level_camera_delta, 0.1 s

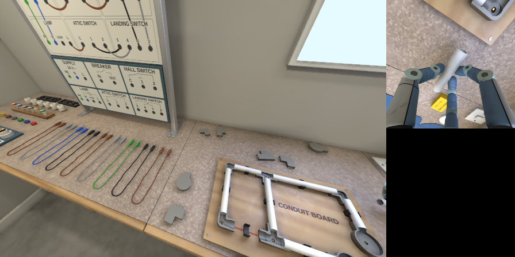R 624 427 144, 0 100 -4, 30 4 95, 19, tips 0 -21 147, 12 10 145, -12 10 145. Base. Camera 483, 0 65 76, 100 0 0

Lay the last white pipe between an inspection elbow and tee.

R444487494493500503484t500509496i497495498m503494498 B500500500
